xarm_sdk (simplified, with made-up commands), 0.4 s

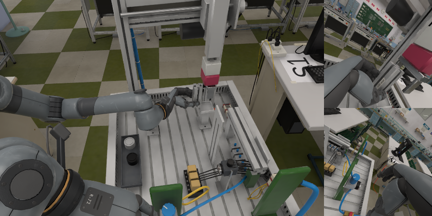R 515 2 334, 0 0 -100, 100 0 0, 96, tips 17 -13 122, 29 106 124, 6 107 125, -18 107 121. L 616 525 147, 91 27 -31, 28 -96 -1, 23, tips 17 -27 123, 25 -66 125, 6 -66 124, -14 -43 56. Camera 623 -122 770, -14 68 -72, 99 16 -4
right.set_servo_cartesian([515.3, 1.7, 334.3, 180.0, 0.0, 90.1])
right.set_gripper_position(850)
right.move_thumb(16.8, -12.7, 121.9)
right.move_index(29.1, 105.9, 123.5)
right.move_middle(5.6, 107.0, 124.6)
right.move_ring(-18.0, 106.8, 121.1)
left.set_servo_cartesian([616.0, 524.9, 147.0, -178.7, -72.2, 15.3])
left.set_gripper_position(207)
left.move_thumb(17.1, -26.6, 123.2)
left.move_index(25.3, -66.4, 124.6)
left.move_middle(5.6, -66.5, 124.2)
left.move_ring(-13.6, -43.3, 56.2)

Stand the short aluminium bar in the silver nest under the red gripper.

right.set_servo_cartesian([515.5, 1.7, 334.4, 180.0, 0.0, 90.1])
left.set_servo_cartesian([645.3, 531.3, 145.0, -178.0, -72.8, 14.5])
left.set_gripper_position(78)
left.move_thumb(23.1, -64.8, 106.1)
left.move_index(23.3, -46.4, 117.0)
left.move_middle(5.6, -47.1, 115.1)
left.move_ring(-13.5, -42.9, 56.5)
